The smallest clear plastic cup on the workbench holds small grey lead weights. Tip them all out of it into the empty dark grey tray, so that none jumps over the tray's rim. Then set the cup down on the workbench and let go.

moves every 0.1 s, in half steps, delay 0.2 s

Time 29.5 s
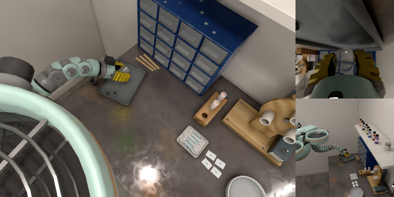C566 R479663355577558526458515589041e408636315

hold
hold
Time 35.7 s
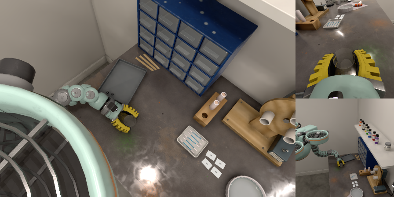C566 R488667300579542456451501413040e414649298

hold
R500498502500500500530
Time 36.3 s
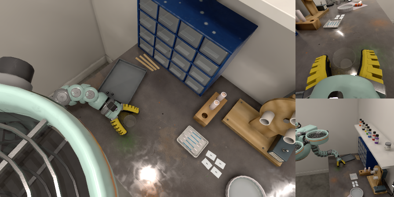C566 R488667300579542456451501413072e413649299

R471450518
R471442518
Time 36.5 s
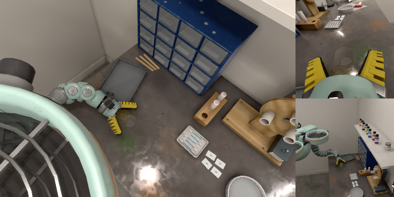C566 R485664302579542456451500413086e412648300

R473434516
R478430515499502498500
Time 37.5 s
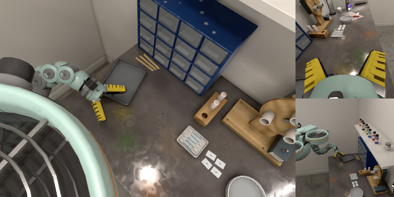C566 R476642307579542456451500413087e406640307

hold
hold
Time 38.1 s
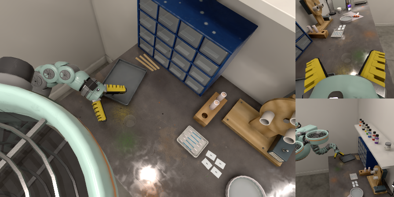C566 R476642307579542456451501413087e406640307

done
